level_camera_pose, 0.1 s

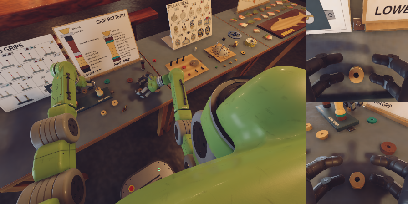R -96 628 494, -87 50 7, 7 -1 100, 42, tips 18 -29 131, 18 29 130, -18 29 131, -18 -29 131. L -439 640 503, -17 93 34, 90 0 44, 44, tips 18 30 131, 18 -30 131, -18 -29 131, -18 30 131. Base. Camera 1454, 0 85 53, 100 0 0
R476657374413550507507499600042t500500500i500500500m500500500r500500500 L390660376483593534590500544044t500500500i500500500m500500500r500500500 B500500500

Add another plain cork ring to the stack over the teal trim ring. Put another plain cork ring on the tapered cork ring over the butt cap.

R476658373413550507507499600021t500511500i500488500m500488500r500512500 L390662376483593534590500544023t500489500i500512500m500512500r500488500
